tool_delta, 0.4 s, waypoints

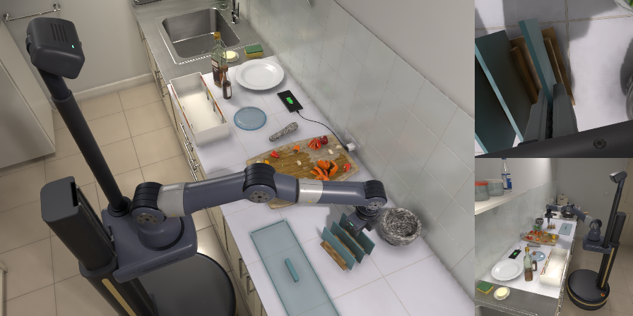R 366 1147 614, 1 100 0, 83 -1 55, 3. Base. Camera 1226, -3 77 64, 100 4 0

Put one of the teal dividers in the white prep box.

R526497413500500497497 B500500500
